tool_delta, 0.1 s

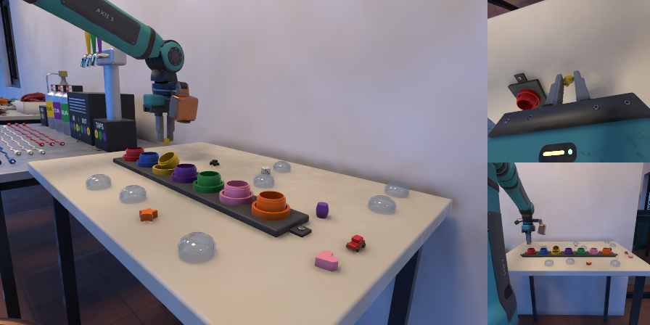R -225 138 862, -2 100 1, 70 0 71, 21. Camera 191, 1 23 97, 100 -4 0

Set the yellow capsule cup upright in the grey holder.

R501499493500476500497
